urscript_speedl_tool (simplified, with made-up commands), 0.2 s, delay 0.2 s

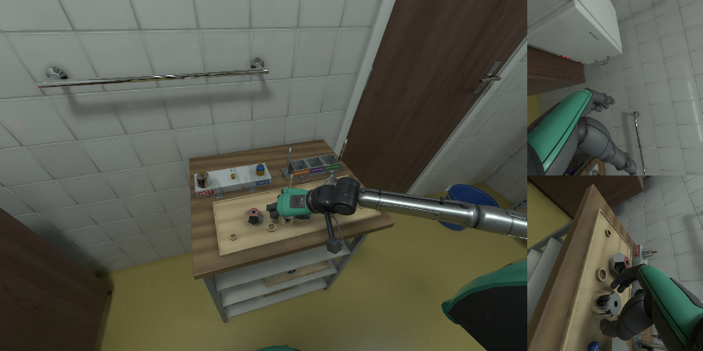R 84 506 363, 4 90 43, -100 0 10, 55, tips 15 12 124, 24 82 125, 6 82 125, -10 40 66, -21 39 60. L -509 109 -18, 25 -17 95, 86 -41 -30, 96, tips 15 12 123, 21 -106 124, 4 -106 125, -13 -107 122, -28 -104 102. Base. Head -16 38. Camera 549, 2 69 73, 100 -3 0

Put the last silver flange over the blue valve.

right: speedl(in_tool([0.003, -0.001, 0.002, 0.00, 0.00, 0.00]), a=5)
right: rq_move(112)
right: set_thumb([0.000, 0.008, 0.000])
right: set_index([0.000, -0.008, 0.000])
right: set_middle([0.000, 0.000, 0.000])
right: set_ring([0.000, 0.000, 0.000])
right: set_little([0.000, 0.000, 0.000])
left: speedl(in_tool([0.000, 0.000, 0.000, 0.00, 0.00, 0.00]), a=5)
left: rq_move(0)
left: set_thumb([0.000, 0.000, 0.000])
left: set_index([0.000, 0.000, 0.000])
left: set_middle([0.000, 0.000, 0.000])
left: set_ring([0.000, 0.000, 0.000])
left: set_little([0.000, 0.000, 0.000])
set_base([0.000, 0.000, 0.00])
set_head([0.00, 0.00])
